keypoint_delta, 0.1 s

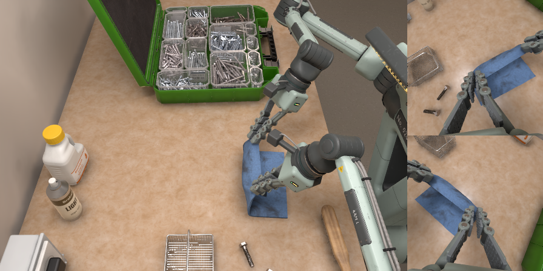R 99 725 610, -51 83 -23, -41 0 91, 6. L 92 724 457, -51 83 22, 38 -1 92, 3. Camera 1669, -4 76 65, 100 5 0

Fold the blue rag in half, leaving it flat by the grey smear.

R527514491501502504500502514 L516513492506504498508504507
